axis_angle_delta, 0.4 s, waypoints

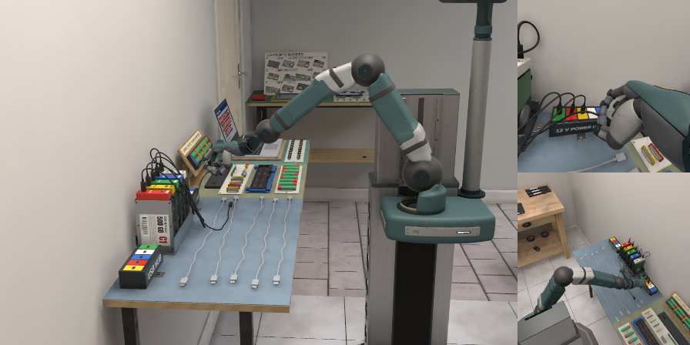R -54 -644 119, 22 -47 -86, -60 -76 26, 0, tips 18 38 106, 22 51 108, 6 44 66. Base. Camera 1790 -327 681, -95 -8 -29, -8 100 -2

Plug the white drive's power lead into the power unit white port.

position: -0.3 -0.7 2.6; rotation: -0.59 -0.67 -0.46 17.1; thumb: 0.0 0.4 -0.2; index: -0.2 -0.4 -0.3; middle: 0.0 0.0 0.1
base: 0.0 0.0 0.0
